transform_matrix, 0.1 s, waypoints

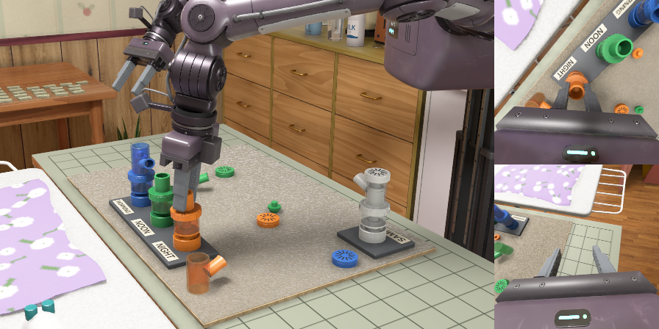R 708 -173 1026, 54 46 -70, 64 -77 0, 58. L 615 333 962, 11 -9 -99, -50 -87 2, 25. Base. Camera 670 1282 1371, -15 -93 -35, -99 16 1
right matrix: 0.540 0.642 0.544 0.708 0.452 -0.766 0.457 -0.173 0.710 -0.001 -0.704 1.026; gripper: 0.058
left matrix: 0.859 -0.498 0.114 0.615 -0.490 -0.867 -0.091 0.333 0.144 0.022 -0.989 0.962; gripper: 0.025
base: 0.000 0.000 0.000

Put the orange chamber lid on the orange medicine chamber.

right matrix: 0.539 0.642 0.544 0.707 0.451 -0.766 0.458 -0.173 0.711 -0.001 -0.703 1.025
left matrix: 0.854 -0.499 0.151 0.614 -0.490 -0.867 -0.090 0.333 0.175 0.003 -0.984 0.959; gripper: 0.019
base: 0.000 0.000 -0.001
